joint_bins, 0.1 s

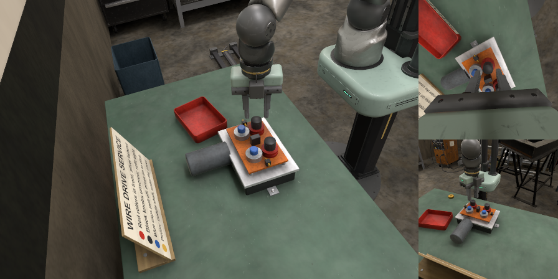R joints -26 24 0 99 0 56 139, 501 227 135, 0 0 -100, -93 38 0, 35. Torso joints 505. Camera 727 765 648, -13 -69 -71, -95 30 -12

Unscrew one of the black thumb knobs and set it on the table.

128 129 128 128 128 127 128 82 128
